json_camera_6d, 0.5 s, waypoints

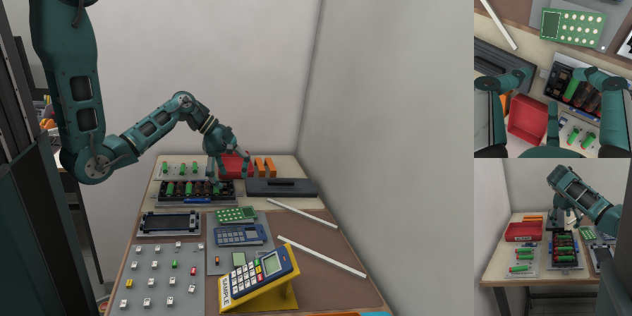R -25 54 813, 23 88 42, -97 15 20, 73, tips 0 -46 152, 38 22 152, -38 22 152. Base. Camera 496, 5 -88 -46
{"arm": {"position": [-0.025, 0.054, 0.813], "rotation": [-0.113, 0.455, -0.883, -0.967, 0.154, 0.203], "gripper": 0.073, "thumb": [0.000, -0.046, 0.152], "index": [0.038, 0.022, 0.152], "middle": [-0.038, 0.022, 0.152]}, "base": [0.000, 0.000, 0.000]}

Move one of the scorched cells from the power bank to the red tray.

{"arm": {"position": [-0.073, 0.061, 0.834], "rotation": [0.104, 0.468, -0.878, -0.954, 0.298, 0.046], "gripper": 0.076, "thumb": [0.000, -0.046, 0.152], "index": [0.040, 0.024, 0.153], "middle": [-0.040, 0.023, 0.152]}, "base": [0.000, 0.000, -0.001]}
